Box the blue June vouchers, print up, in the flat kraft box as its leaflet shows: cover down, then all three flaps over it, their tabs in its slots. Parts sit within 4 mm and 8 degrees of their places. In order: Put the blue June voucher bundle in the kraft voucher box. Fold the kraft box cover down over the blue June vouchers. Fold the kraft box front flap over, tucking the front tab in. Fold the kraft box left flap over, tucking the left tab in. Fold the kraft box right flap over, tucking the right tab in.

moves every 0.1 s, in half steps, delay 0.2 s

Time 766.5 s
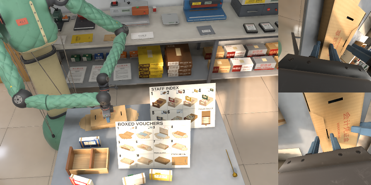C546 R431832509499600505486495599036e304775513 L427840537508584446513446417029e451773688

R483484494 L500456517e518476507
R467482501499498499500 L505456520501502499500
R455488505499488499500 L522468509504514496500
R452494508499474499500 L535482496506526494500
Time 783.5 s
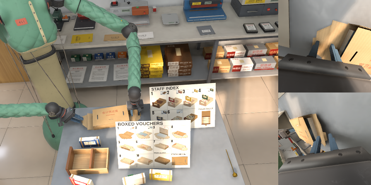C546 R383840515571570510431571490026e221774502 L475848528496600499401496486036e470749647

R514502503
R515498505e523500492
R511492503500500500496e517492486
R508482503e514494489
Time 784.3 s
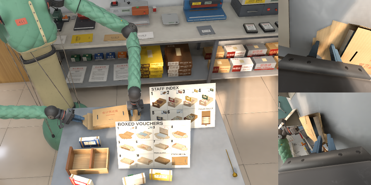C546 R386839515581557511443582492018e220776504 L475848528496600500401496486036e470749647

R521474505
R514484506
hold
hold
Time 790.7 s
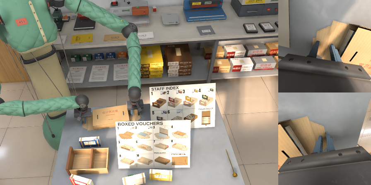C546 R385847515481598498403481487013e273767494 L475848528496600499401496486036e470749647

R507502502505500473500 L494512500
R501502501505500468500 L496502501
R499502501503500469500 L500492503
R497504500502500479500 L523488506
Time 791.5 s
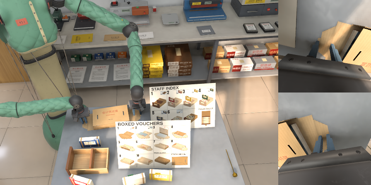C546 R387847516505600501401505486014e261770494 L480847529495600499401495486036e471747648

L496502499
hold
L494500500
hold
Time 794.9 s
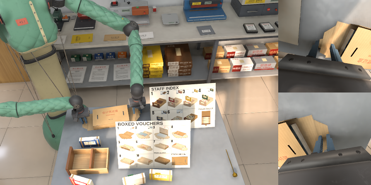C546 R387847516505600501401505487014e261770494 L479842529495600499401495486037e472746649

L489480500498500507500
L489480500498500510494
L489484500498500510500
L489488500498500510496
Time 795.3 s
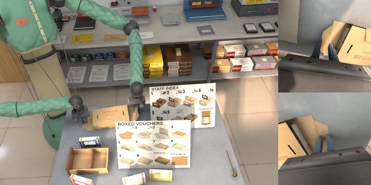C546 R387847516505600501401505487014e261770494 L477838529492600499401491486019e473745650

L489494500498500510500
L490498498500500508500
L492500500
hold
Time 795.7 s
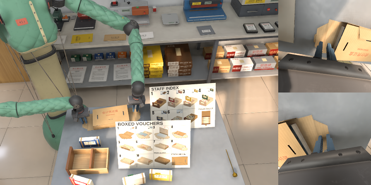C546 R387847516505600501401505487014e261770494 L475837528484599498402483486015e473745651

hold
L497498500
hold
hold
L497496500
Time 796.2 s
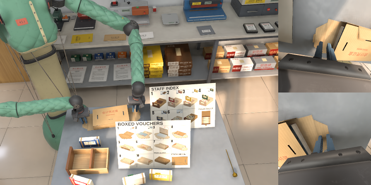C546 R387847516505600501401505487014e261770494 L475837528483599498402483486015e472745651

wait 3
L517504503502500493500
L537512506500500486500
L541520508502500484500
L532526505503500486500
L518530502
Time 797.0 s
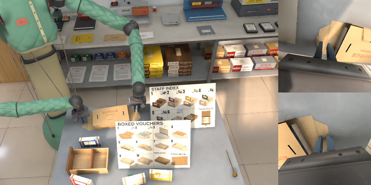C546 R387847516505600501401505487014e261770494 L479839529488599498402488486015e473745650

L507530502499500499500
L500524503499500501500
L497514503
L494506500
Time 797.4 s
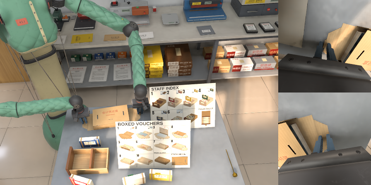C546 R387847516505600501401505486014e261770494 L484846529493600499401493486015e471747648

L490500498
L487498498502500490500
L489496500503500480500
L492494500503500475500
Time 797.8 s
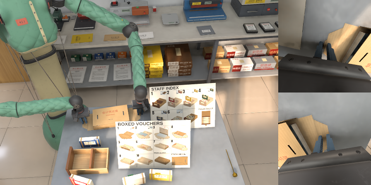C546 R387847516505600501401505486014e261770494 L483848530493600499401493486015e471748648

L490494498503500475500
L490494498503500475500
L489496500503500477500
L486498500
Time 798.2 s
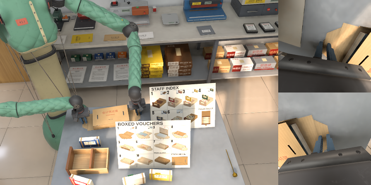C546 R387847516505600501401505486014e261770494 L482847529510600501401510486015e471747647

L484502498501500501500
L486502500498500516500
L487502498495500527500
L492502500495500532500
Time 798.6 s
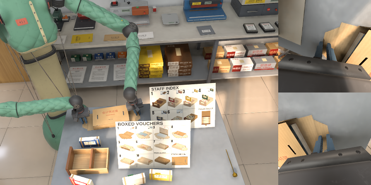C546 R387847516505600501401505486014e261770494 L480847529519598503403519486014e471747646

L494502500495500532500
L497500500497500520500
L497498500
L499484501
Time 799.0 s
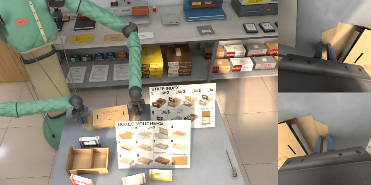C546 R387847516505600501401505486014e261770494 L479847529498600500401498486015e471748648

L501472501500500500511
L507474502
L510490502500500500519
L504506501
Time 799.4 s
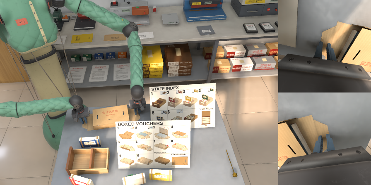C546 R387847516505600501401505486014e261770494 L479845529495600499401495486017e471747649

L493518501
L489518500
L492510500
L490504498
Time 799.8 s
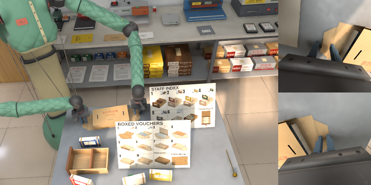C546 R387847516505600501401505486014e261770494 L480846529494600499401494486036e471747648

L486500500
L484496498
L489490500
L490484498
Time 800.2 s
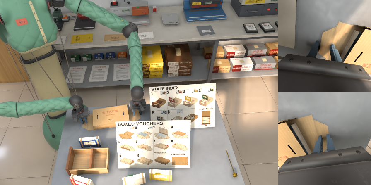C546 R387847516505600501401505486014e261770494 L479848529495600499401495486037e471748648

L489480500
L484478498
R496506501 L482478498
R494484500 L477480497
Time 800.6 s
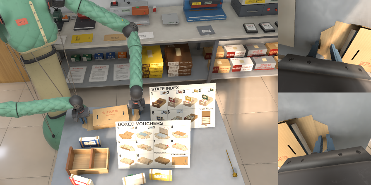C546 R387847516505600501401505486014e261770494 L477846529495600499401495486038e471747648

R494460500500500500513 L477484497
R494448500 L496490501
R494454503500500500522 L515494505
R494480503e509490492 L525500506
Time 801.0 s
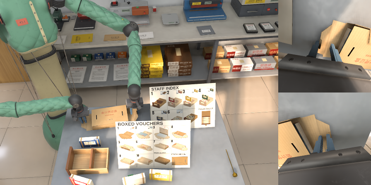C546 R386844515505600501401505487014e260769493 L474842528495600499401495486037e472747649

R494502500 L524504505
L514502503
R497502500
hold
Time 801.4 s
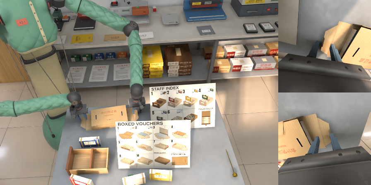C546 R386839516505600501401505487036e260767491 L479843529494600499401494486036e472746650

hold
hold
hold
hold
R489502500 L492508497
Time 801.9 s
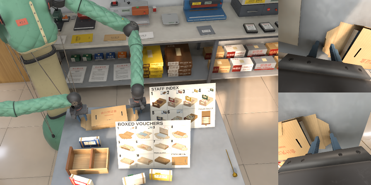C546 R385840516505600501401505487036e260767491 L479843529495600499401494486036e472746650

R482510501 L483516494500502500500
R489530503 L479520495
R500542503 L482516498
R506530503 L484510501
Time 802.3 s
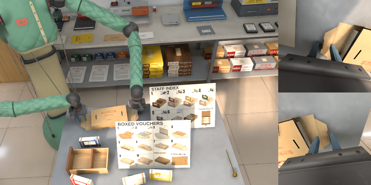C546 R384842516505600501401505487036e258767491 L477846528494600499401494487036e471747648

R507508502 L487500501
R507488502 L489488500
R508476503 L487478498
R517464503 L482468498
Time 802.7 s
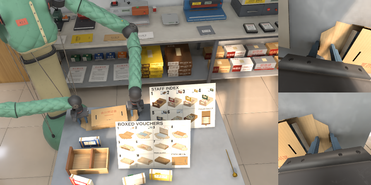C546 R385847516504600501401504487037e260769493 L475847528495600499401494487037e470749648

R524458505 L475460497
R534458506 L466456497
R537462506 L459456495
R537466506 L456462495
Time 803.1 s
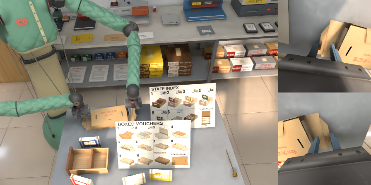C546 R389840516505600501401505487036e262768492 L471841527495600499401495487037e472747649

R538472508 L456470495
R538480508 L455478496
R538486505 L453486495
R535492505 L456494495
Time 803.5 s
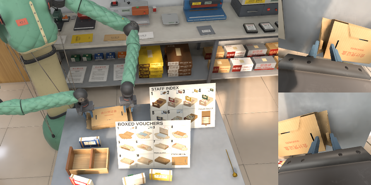C546 R398834518505600501401505487036e270766492 L463834526495600499401495487037e472745649

R532498505 L460500496
R527502505 L469502497
R521502505 L476504498
R514502503 L483502500
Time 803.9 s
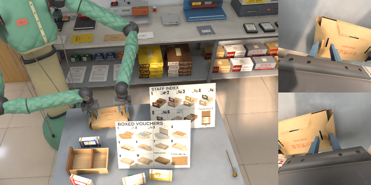C546 R405833519504600501401505487036e278766494 L454833525495600499401495487037e472747648

L489500500
R500498500 L492498500
hold
hold
